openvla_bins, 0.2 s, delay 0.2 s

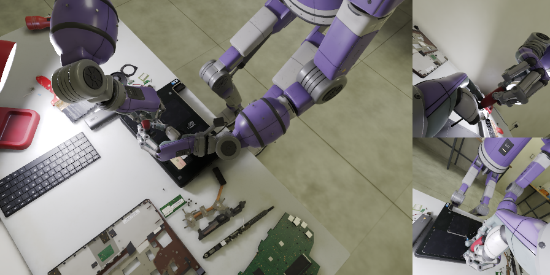R -153 -49 723, -9 49 87, 91 -32 27, 11, tips 17 35 123, 24 60 124, 7 63 125, -11 43 55. L -162 -25 766, -80 -56 24, 60 -67 45, 9, tips 15 -30 124, 21 -54 126, 4 -54 125, -10 -35 99. Base. Camera 788, 8 -45 -89

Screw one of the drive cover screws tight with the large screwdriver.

128 128 128 121 172 206 0 128 128 128 128 128 128 128 128 128 128 128 128 128 128 128 128 128 128 25 128 128 128 128 128 128 128 128 128 128 128 128 128 128 128
